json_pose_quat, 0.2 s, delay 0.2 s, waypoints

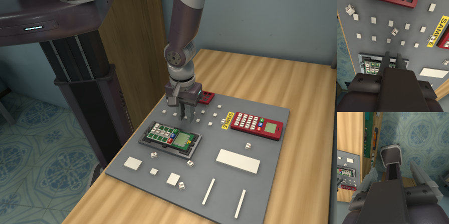R 341 -76 287, 0 0 -100, 0 -100 0, 94. L 175 415 58, 0 -1 -100, 48 88 -1, 20. Base. Camera 716 427 572, -74 -9 -67, -1 99 -12
{"right": {"position": [0.341, -0.076, 0.287], "rotation": [0.000, 1.000, 0.000, -0.001], "gripper": 0.094}, "left": {"position": [0.175, 0.415, 0.058], "rotation": [0.001, 0.249, 0.968, -0.005], "gripper": 0.020}, "base": [0.000, 0.000, 0.000]}

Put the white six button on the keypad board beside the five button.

{"right": {"position": [0.342, -0.077, 0.287], "rotation": [0.000, 1.000, 0.000, 0.000]}, "left": {"position": [0.164, 0.520, 0.058], "rotation": [-0.002, 0.238, 0.971, 0.001]}, "base": [0.000, 0.000, -0.001]}
